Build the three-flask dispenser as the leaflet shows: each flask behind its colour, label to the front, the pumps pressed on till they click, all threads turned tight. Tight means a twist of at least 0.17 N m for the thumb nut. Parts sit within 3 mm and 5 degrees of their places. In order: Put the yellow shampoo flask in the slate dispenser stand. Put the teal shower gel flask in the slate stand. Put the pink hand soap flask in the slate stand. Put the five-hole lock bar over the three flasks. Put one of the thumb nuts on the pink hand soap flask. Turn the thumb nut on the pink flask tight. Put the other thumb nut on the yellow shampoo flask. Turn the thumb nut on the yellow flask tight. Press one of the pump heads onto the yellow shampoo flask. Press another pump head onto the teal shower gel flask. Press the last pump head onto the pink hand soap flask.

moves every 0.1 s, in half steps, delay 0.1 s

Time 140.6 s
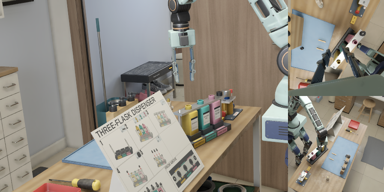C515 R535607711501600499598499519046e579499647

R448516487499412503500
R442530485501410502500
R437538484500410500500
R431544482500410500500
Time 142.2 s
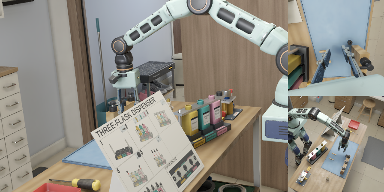C515 R478640698501600499403501525046e551535666

R434528530501478502500
R451522527501488502500
R471514517501494502500
R483504507
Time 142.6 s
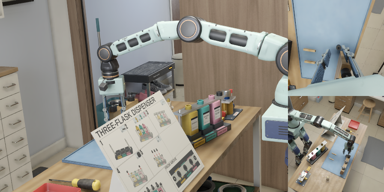C515 R464647703501600499400501505046e542558668

hold
hold
hold
R501506502
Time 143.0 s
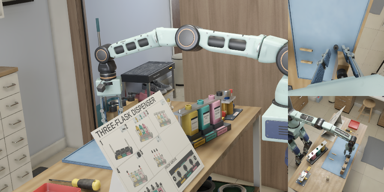C515 R462648704501600499400501504046e540563668

R502518503
R500532504501500502500
R500540504
R502542503
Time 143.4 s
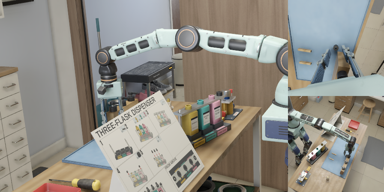C515 R462650704500600500400500504046e540564668

R499540503
R498530501
R500520500
hold
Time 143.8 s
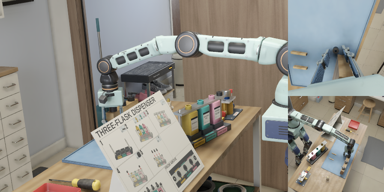C515 R462659705500600500400500504046e540569668

R500502500
hold
hold
R500500500500500500460
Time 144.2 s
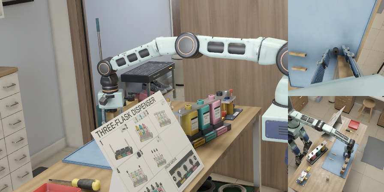C515 R462661705500600500400500504046e540569669

R500500500500500500460
R500500500500500500460
R500500500500500500463
hold
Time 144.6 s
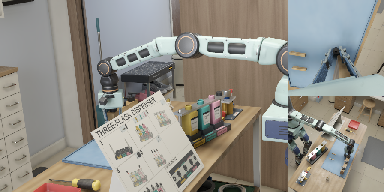C515 R462661705500600500400500504024e540569669

hold
hold
R500494500
R502484499
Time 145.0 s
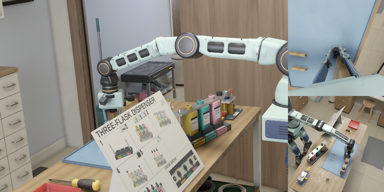C515 R462661705500600500400500504023e540569669

R513464495500494500500
R526444489500486500500
R546422480500474500500
R563412469500466500500
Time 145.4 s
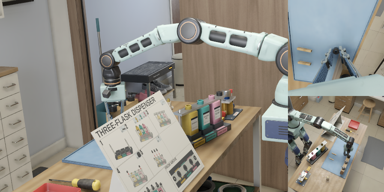C515 R466651703499600500400499497023e542557669

R572406464497462499500
R575406462498460497500
R578410463498460497500
R582416461498460497500
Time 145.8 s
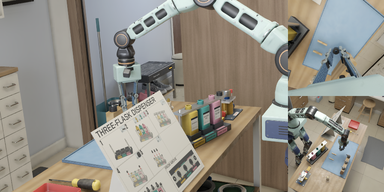C515 R482631696498600501405499468023e557528668

R587438458498460497500
R592462455498460497500
R598484454498462497500
R598496454498464497500
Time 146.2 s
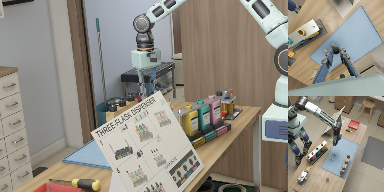C515 R502619687498600501419499441023e574508663

R594500454499466498500
R586500456499470498500
R565500468498478497500
R540502481498484497500
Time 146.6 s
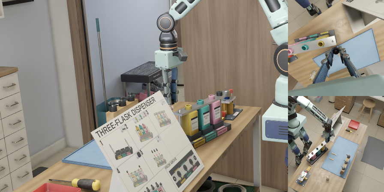C515 R520619678498600501434500425023e589498655

R517502493
R503500498
hold
hold
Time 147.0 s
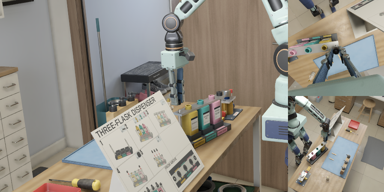C515 R526619675500600500439500421023e592496653

R502508496
R505514492
R505516492
R505516492
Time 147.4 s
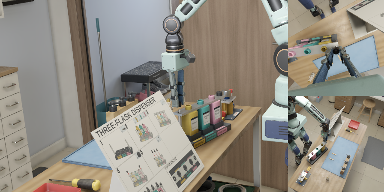C515 R526621674500600500439500421023e592496653

R502510496
hold
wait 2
R501500502
R503504501
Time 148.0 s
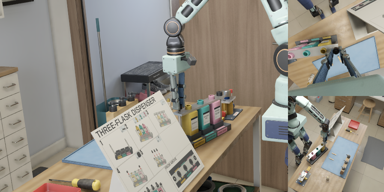C515 R527623674500600500439500421023e591496654

R503508501
R500510500
R499510498
R500510500
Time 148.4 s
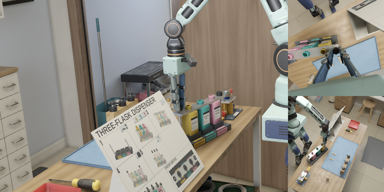C515 R527624674500600500439500421023e591497654

R500506500
hold
R500502500
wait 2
R500502500500546500500
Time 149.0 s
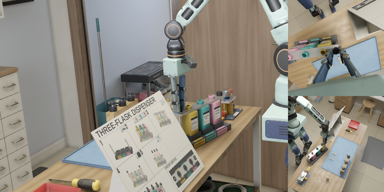C515 R527625674500600500439500421023e590497655

R500502500500594500500
R500502500500612500500
R500502500500612500500
R502502499500612500500
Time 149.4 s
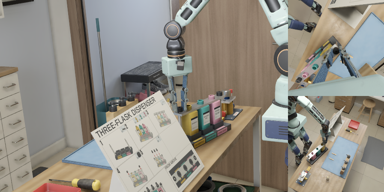C515 R527625674500600500403500475023e588496652

R502502499500614500500
R502502499500614500500
R502502499500614500500
R503502498500614500500
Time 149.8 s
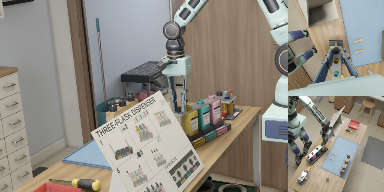C515 R527625674500600500418500558023e586496647

R503502498501612502500
R503502498501610502500
R503502498500612500500
R503502498500614500500
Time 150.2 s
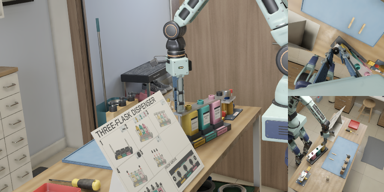C515 R527625674500600500490500599023e584496644

R502502496500614500500
R502502496499612498500
R502502496499612498500
R502502496500612500500
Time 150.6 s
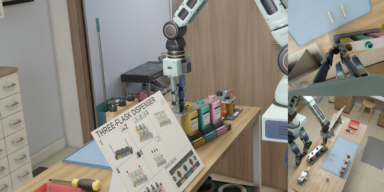C515 R527625674500600500569501572023e582496640

R502504496500612500500
R502504496499612498500e482506473
R501504495499612498500
R501504495500612500500
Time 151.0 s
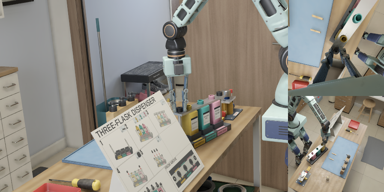C515 R527625674500600500600500495023e579496635

R501504495500612500500
R500504496499612498500
R500504496500612500500
R500504496500612500500
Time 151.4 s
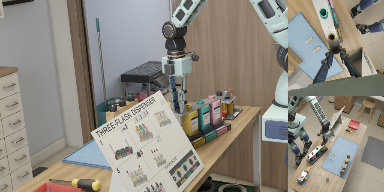C515 R527625674500600500562500422023e576498630

R501504497500614500500
R501504497500612500500
R501504497500612500500
R501504497500610500500
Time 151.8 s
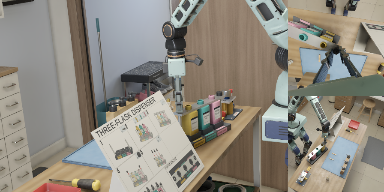C515 R527626674500600500481500402023e572499624

R502504496500604500500e467522457
R501504497500564500500
hold
R501504497499504498500
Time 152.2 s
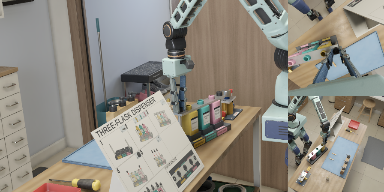C515 R527626674499600500429500430023e567502617

hold
hold
R501504497500498500512
hold
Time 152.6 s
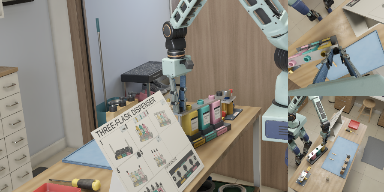C515 R527626674500600500427500431024e567503617

hold
hold
R500498500500492500500
R500500500499452498500
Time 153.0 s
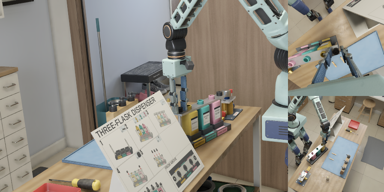C515 R527626674500600500428500430036e567503617

R500500500499408498500
R500500500500388500500
R500500500498386501500
R500500500498386501500
